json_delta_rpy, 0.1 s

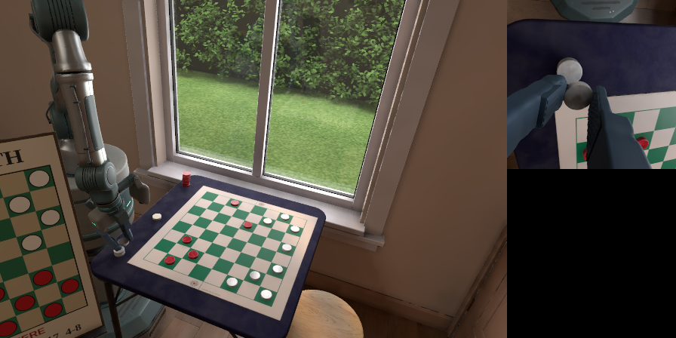R 318 -189 767, 8 22 -97, 34 91 23, 28. Base. Camera 856 -853 1484, -21 84 -50, 96 28 7

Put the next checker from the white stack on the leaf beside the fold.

{"arm": {"position": {"x": 19.4, "y": 4.3, "z": 0.5}, "rotation": {"roll": -0.4, "pitch": 0.3, "yaw": 0.0}, "grip": 0.21}}
